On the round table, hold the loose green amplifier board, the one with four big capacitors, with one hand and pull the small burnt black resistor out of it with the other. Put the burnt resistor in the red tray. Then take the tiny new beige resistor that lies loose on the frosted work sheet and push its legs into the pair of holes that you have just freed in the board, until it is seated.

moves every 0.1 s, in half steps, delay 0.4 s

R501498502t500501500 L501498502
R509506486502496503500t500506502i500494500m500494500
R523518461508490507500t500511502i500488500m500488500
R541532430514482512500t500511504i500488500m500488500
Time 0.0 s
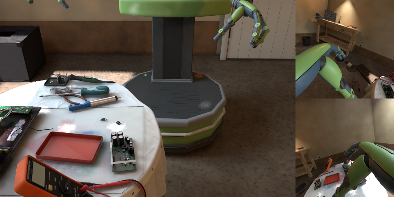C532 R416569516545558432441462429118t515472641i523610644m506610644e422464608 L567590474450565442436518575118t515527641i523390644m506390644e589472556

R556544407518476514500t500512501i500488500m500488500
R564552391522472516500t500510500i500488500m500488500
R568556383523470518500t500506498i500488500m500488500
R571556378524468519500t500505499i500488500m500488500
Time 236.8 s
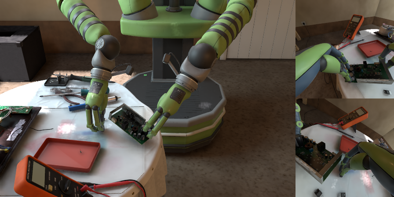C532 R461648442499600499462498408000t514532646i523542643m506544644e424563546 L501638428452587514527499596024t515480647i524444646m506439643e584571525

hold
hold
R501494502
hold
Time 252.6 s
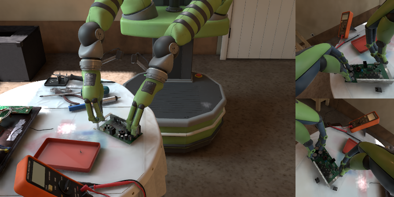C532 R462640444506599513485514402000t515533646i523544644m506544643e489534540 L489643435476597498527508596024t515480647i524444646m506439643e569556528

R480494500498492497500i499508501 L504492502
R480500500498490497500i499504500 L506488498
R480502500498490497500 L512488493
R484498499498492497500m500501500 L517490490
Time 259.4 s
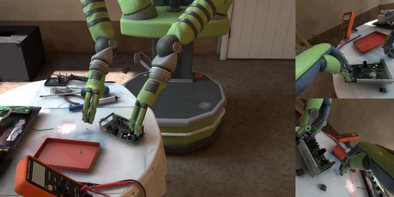C532 R452642445471588462496459409000t515537646i523545644m506545644e443530546 L491641433476597498527509596024t515480647i524444646m506439643e569555528

R499496506479502515500e594502473 L501506502
R499494506482500513500e575506480 L502506503
R498494504486500511500t500502500i499498499
R498496504
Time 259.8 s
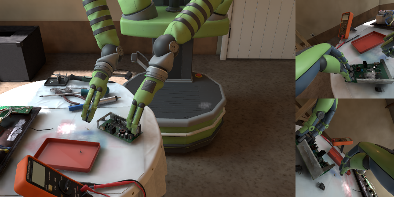C532 R451641446461576448501444417000t515536646i523545644m506545644e449533543 L490642435476597498527508596024t515480647i524444646m506439643e568555529

R500496503495502504500
Rt500504500i499497499m500498499 L500504503
hold
hold
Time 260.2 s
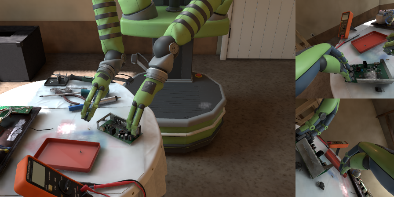C532 R451641447456568441505437423000t515536645i524546644m506545644e458534541 L490643435476597498527509596024t515480647i524444646m506439643e568556529

hold
L502504503
hold
hold
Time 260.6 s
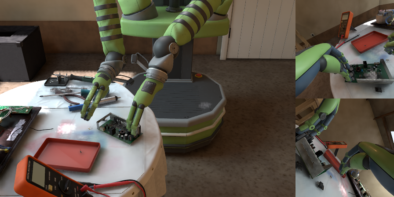C532 R451640447455567441505436424000t514536646i524545644m506545644e459534540 L489643435476597498527509596024t515480647i524444646m506439643e568556528

hold
hold
hold
hold
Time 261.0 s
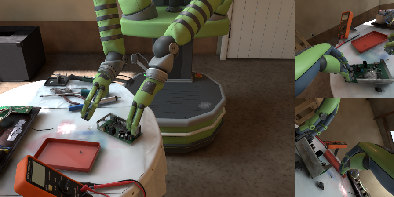C532 R451640447455567441505436424000t514536646i524545644m506545644e459534540 L490643435476597498527509596024t515480647i524444646m506439643e568556528

hold
hold
hold
hold
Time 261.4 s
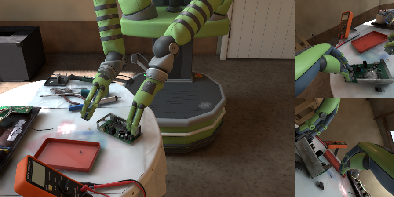C532 R451640447455567441505436424000t514536646i524545644m506545644e459534541 L490643435476597498527509596024t515480647i524444646m506439643e568556528

hold
hold
hold
hold
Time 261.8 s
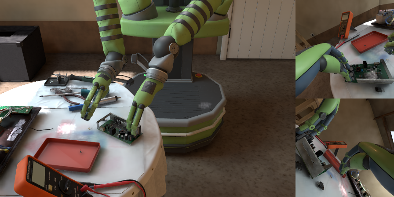C532 R451640447455567441505436424000t514536646i524545644m506545644e459534541 L490643435476597498527509596024t515480647i524444646m506439643e568556528

hold
hold
hold
hold
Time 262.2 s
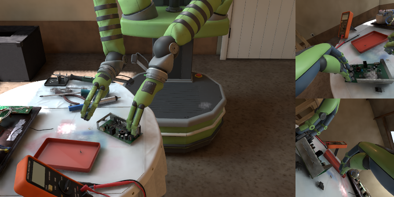C532 R451640447455567441505436424000t514536646i524545644m506545644e459534541 L490643435476597498527509596024t515480647i524444646m506439643e568556528

hold
hold
hold
hold
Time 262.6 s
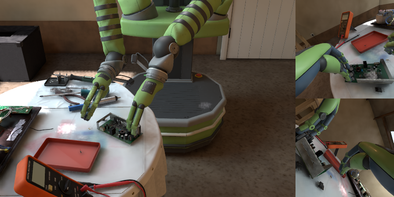C532 R451640447455567441505436424000t514536646i524545644m506545644e459534541 L490643435476597498527509596024t515480647i524444646m506439643e568556528

hold
hold
hold
hold
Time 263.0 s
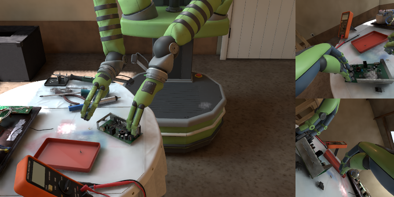C532 R451640447455567441505436424000t514536646i524545644m506545644e459534541 L490643435476597498527509596024t515480647i524444646m506439643e568556528

hold
hold
R500498497508502491500
R500498493517506485500t500500499i500501499m500501499
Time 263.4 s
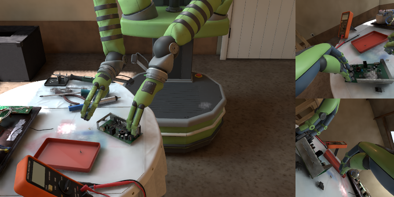C532 R451640447455567441505436424000t514536646i524545644m506545644e459534541 L490643435476597498527509596024t515480647i524444646m506439643e568556528

R498496491525508477500t500495501i501506500m500506500
R498496491528508474500t500492501i501509500m500509500
R498498491530508470500
R500498490532510469500i499503500
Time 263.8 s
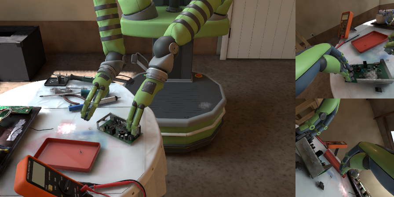C532 R451641446456569443503437422000t514536646i524545644m506545644e458533541 L490643435476597498527509596024t515480647i524444646m506439643e568556528

R499498488532510469500
R499498488531510472500i499500500e509484506
R500498490531510472500e521488502
R500500490531508472500e533492498
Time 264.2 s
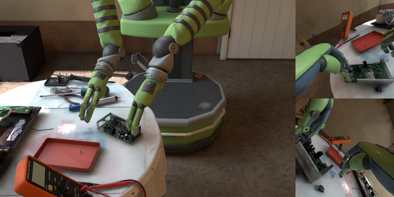C532 R451642445465583457491451413010t514529646i525554644m506554644e455528544 L490643435476597498527509596024t515480647i524444646m506439643e568556528

R501500492525508474500t501500500e542496494
R502498493520506480500
R500500497517506485500
R499500498513504488500
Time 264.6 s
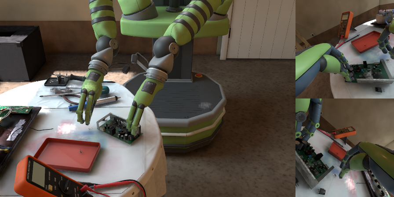C532 R451643445478595476478471407011t514528647i523554644m506554644e457525545 L490643435476597498527509596024t515480647i524444646m506439643e568556528

R500496493511504487500e544512490
R500496490509504488500
R501498492511504487500e450518497
R500502497513504488500
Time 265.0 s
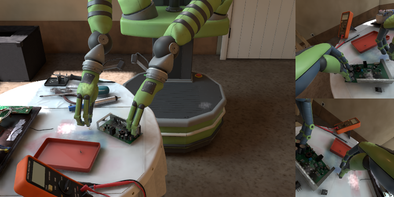C532 R451644444489599489472486405011t515528647i523554644m506554644e466525544 L490643435476597498527509596024t515480647i524444646m506439643e568556528

R500502500513504488500
R500508500512502489500
R500512500
R500514500504500495500
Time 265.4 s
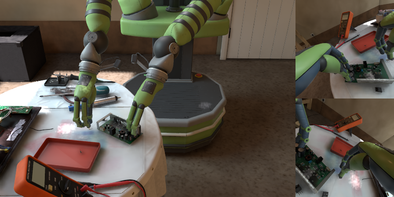C532 R452644443496600495469494405011t515528647i523554644m506554644e462527543 L490643435476597498527509596024t515480647i524444646m506439643e568556528

R501512502
hold
hold
hold
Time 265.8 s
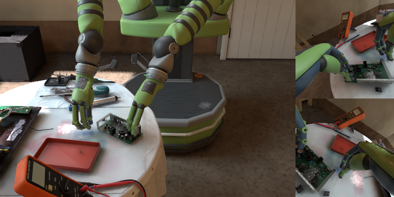C532 R452645443501600501468502405011t515528647i523554644m506554644e453531543 L490643435476597498527509596024t515480647i524444646m506439643e568556528

R501504502
R501508502
R501510502
R501508502
hold
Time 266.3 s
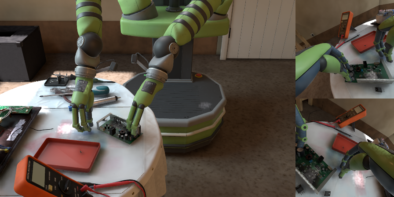C532 R452647443502600502468502405011t515528647i523554644m506554644e453532543 L490643435476597498527509596024t515480647i524444646m506439643e568556528

R501504502
hold
hold
Rt500505500i500495500m500495500
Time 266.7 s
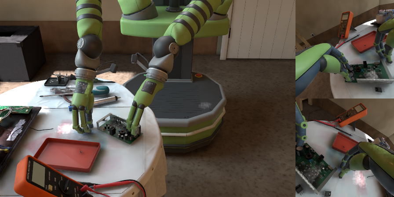C532 R452648443502600502468502405011t515528647i523554644m506554644e453533542 L490643435476597498527509596024t515480647i524444646m506439643e568556528

R502502503
Ri500495500m500495500
Ri500495500m500494500
Rt500505500i500495500
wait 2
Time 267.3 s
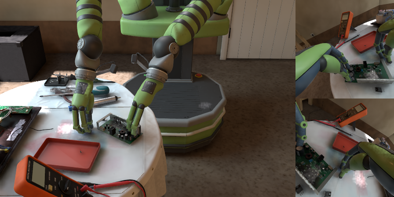C532 R452649443502600502468502405005t515529646i523549644m506549644e453533542 L490643435476597498527509596024t515480647i524444646m506439643e568556528

hold
hold
Rt501501500
Rt501505500i499497499m500498499
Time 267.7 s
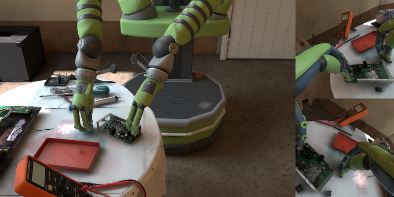C532 R452649443502600502468502405000t514530646i523544644m506545644e453533542 L490643435476597498527509596024t515480647i524444646m506439643e568556528

Rt501509500i498495498m500497498
hold
Rt501509500
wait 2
R500502503
R501502504
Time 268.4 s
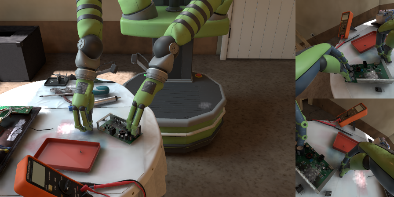C532 R452649443502600502468502405000t514531646i522542643m506543643e453533542 L490643435476597498527509596024t515480647i524444646m506439643e568556528

Lt505462497
hold
hold
R501502504
hold
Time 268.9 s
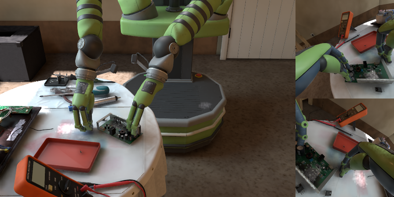C532 R452649443502600502468502405000t515531646i522542643m506543643e453533542 L490643435476597498527509596024t515480647i524444646m506439643e568556528

Ri499496498
Rm500498499
hold
hold
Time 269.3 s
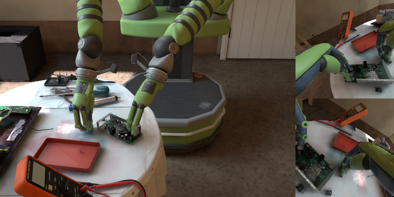C532 R452649443502600502468502405000t515532646i522542643m506543643e454532542 L490643435476597498527509596024t515481647i524444646m506439643e568556528

R501502502502500499500
R500500503503500498500
R498500501505500496500
hold
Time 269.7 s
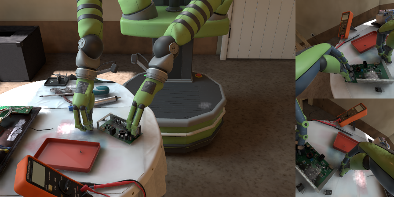C532 R452649443502600502468502405000t515532646i522542643m506543643e454532542 L490643435476597498527509596024t515481647i524444646m506439643e568556528

R498500501502502496500
hold
hold
R501500502500500500500
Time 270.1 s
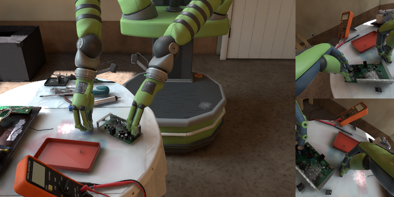C532 R452649443504600504468505405000t515532646i522542643m506543643e451534542 L490643435476597498527509596024t515481647i524444646m506439643e568556528

hold
hold
Rt501509499m500497499
hold
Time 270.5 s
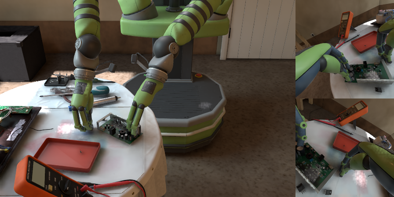C532 R452649443505600504468505406000t515532646i522542643m506543643e450534542 L490643435476597498527509596024t515481647i524444646m506439643e568556528

Ri499495498
hold
hold
hold
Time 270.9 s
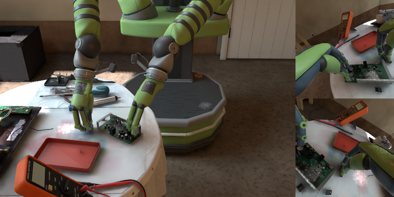C532 R452649443505600504468505405000t515532646i522542643m506543643e450534542 L490643435476597498527509596024t515481647i524444646m506439643e568556528

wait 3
R501496502
R501494502500498500500
R501490502500496500500
R501484502t501510500i499494498m500496499
R501480502500494500500
R501476502500494500500m500496498
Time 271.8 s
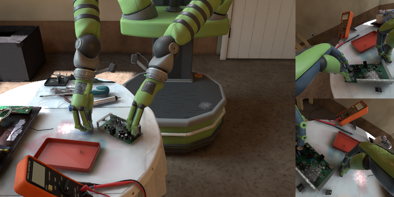C532 R452648443505600504468506405000t515533646i523542643m506543644e450534543 L490643435476597498527509596024t515481647i524444646m506439643e568556528

R501476502500492500500
R501474502498492501500
R501476502500492500500
R503474500500492500500
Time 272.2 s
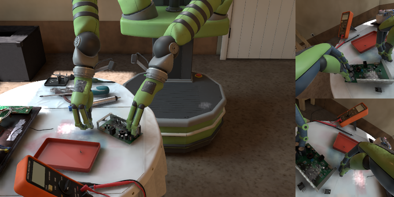C532 R452646444505600504471506404000t515533646i524542644m506543644e448533544 L490643435476597498527508596024t515481647i524444646m506439643e568556528

R505478504500492500500
R512480506500490500500
R516486508500490500500
R519492509500490500500
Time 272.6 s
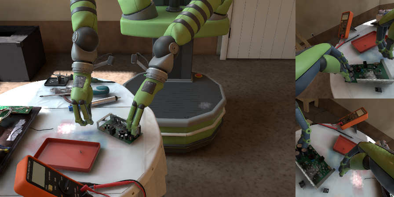C532 R452642443504600505476505403000t515533646i524541644m507543644e445531545 L489643435476597498527509596024t514481647i524444646m506439643e568556528

R519496509500490500500
R516498508500490500500
R513498508500492500500
R512498506500494500500
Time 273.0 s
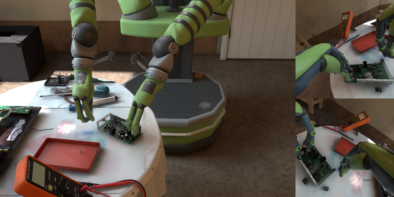C532 R454640444504600505481505402000t515533646i524541644m507543644e444530546 L490643435476597498527509596024t514481647i524444646m506439643e568556528

R512498506
R511498504500496500500
hold
hold
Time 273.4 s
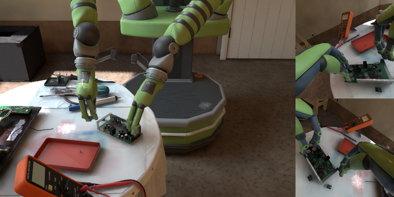C532 R456640446504600505486506401000t515533646i524541644m507543644e443529547 L489643435476597498527509596024t514481647i524444646m506439643e568556528

hold
R504498502
R506496501500498500500
R510496500499496498500
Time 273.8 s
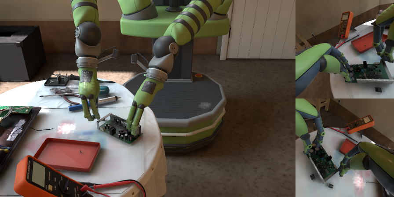C532 R458640446504600505487506401000t515533646i524541644m507543644e443529547 L490643435476597498527509596024t514481647i524444646m506439643e568556528

R512498499
R513498498500494500500
R513498498498494501500
R512496496
R510498497499496498500
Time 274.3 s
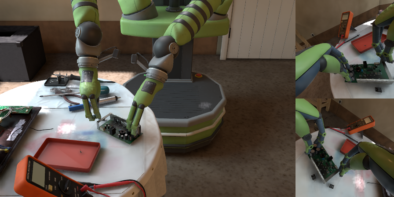C532 R459640446504600505489505401000t515533646i524541644m507543644e443529547 L489643435476597498527509596024t514481647i524444646m506439643e568556528

R510498497500496500500
R507500500500496500500
R506500501
R504502502
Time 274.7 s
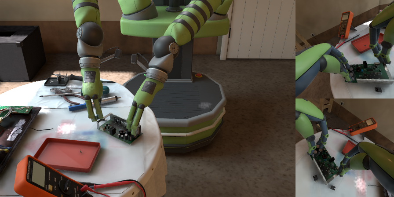C532 R461640445504600505492505400000t515533646i524541644m507543644e443530546 L490643435476597498527509596024t514481647i524444646m506439643e568556528

hold
hold
hold
hold
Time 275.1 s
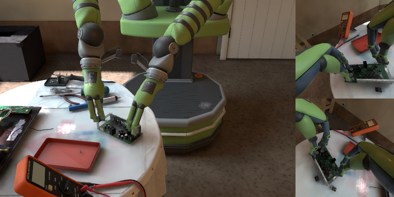C532 R462640445504600505494505400000t515533646i524541644m507543644e443530546 L490643435476597498527509596024t514481647i524444646m506439643e568556528

R501500502
hold
R501502502
hold
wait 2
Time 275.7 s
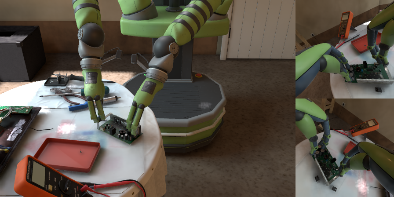C532 R462641445504600505494505400000t515533646i524541644m507543644e443531546 L490643435476597498527509596024t514481647i524444646m506439643e568556528

Rt501510499i500503500m500504501
Rm500503500
Ri500503500m500503500
Ri500503500m500504500
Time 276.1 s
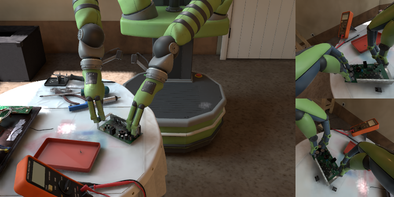C532 R462641445504600505494505400000t515533646i524541644m507543644e443531546 L489643435476597498527508596024t514480647i524444646m506439643e568556528

Ri500503500m500504501
Ri500503500m501506502
Ri500503500m501506503
Ri500503500
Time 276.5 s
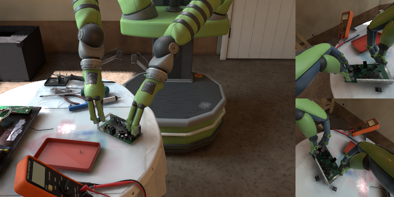C532 R462641445504600505494505400000t515537646i524547645m507548644e443531546 L490643435476597498527508596024t515480647i524444646m506439643e568556528

Ri499503500m501504502
Ri499503500
Ri499503500m501503502 Lt507462497
Rm500501502
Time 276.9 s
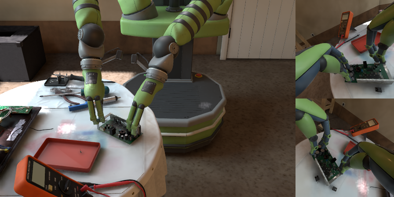C532 R462641445504600505493505400000t516541646i524552645m507552645e443531546 L490643435476597498527508596024t515480647i524444646m506439643e568556528

Ri500500499m500500501
Rm499500501
Rm499501501
R500500503
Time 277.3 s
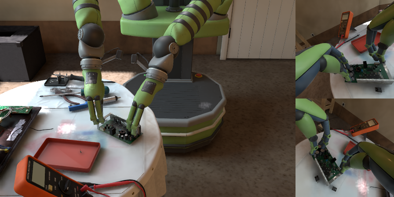C532 R462640445504600505493505400000t516541646i523555645m508552646e443531546 L490643435476597498527508596024t515480647i524444646m506439643e568556528

hold
R498498504m501502502
R498498507
hold
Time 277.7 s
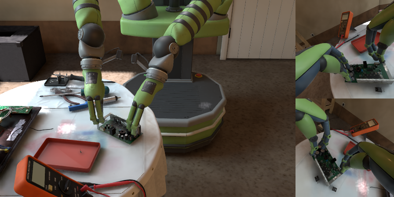C532 R462640445504600504494505400000t516541645i523555644m506551646e443531546 L490643435476597498527508596024t515480647i524444646m506439643e568556528

R498500507m501502501
R498500507m501502500
R499502508m501501499
hold
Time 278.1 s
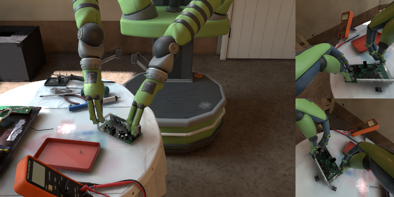C532 R461640445504600504494505400000t516542645i523555644m507552647e443530546 L490643435476597498527508596024t515480647i524444646m506439643e568556528

hold
hold
R503494500
R504492499m500501500
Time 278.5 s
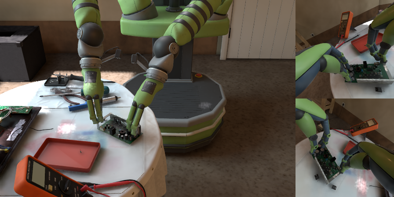C532 R461640446504600504493505400000t516542645i523555644m508554646e443530547 L490643435476597498527508596024t515480647i524444646m506439643e568556528

hold
R502492499
hold
hold
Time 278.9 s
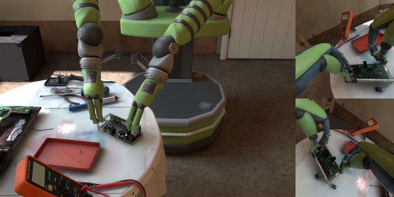C532 R461640446504600505494505400000t516542645i523555644m508554646e443530547 L490643435476597498527508596024t515481647i524444646m506439643e568556528

hold
R502498496502500499500t499489501i500496500m498496498
R504498489t499483501i500502500m498502498
R507500485503500498500t499481501i500507500m498507498
